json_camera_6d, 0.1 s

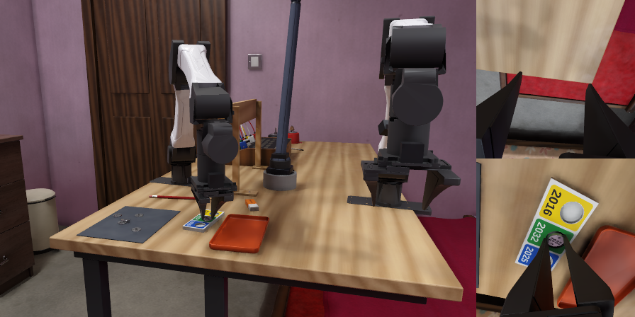R -69 124 804, -1 98 19, 96 -5 29, 19. L 270 72 607, 2 98 20, 96 4 -28, 75. Camera 304, 0 -98 -20
{"right": {"position": [-0.069, 0.124, 0.804], "rotation": [-0.291, -0.188, 0.938, 0.957, -0.050, 0.287], "gripper": 0.019}, "left": {"position": [0.270, 0.072, 0.607], "rotation": [0.286, -0.193, 0.939, 0.958, 0.041, -0.284], "gripper": 0.075}}

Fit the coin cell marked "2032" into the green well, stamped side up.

{"right": {"position": [-0.069, 0.124, 0.804], "rotation": [-0.291, -0.188, 0.938, 0.957, -0.050, 0.287], "gripper": 0.017}, "left": {"position": [0.270, 0.072, 0.607], "rotation": [0.286, -0.193, 0.938, 0.958, 0.041, -0.284], "gripper": 0.075}}
